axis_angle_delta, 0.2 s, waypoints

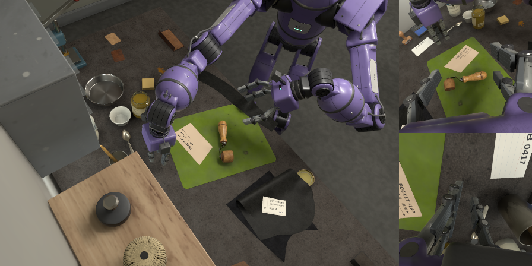R 804 -292 51, 7 -6 -100, 73 -68 9, 23. L 586 -62 209, 29 -74 -61, -93 -37 0, 100. Camera 1301 -9 1148, -50 -14 -85, -39 92 8

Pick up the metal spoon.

right position: -0.4 -1.7 0.0; rotation: 0.59 -0.78 0.21 0.4
left position: 0.0 0.1 0.0
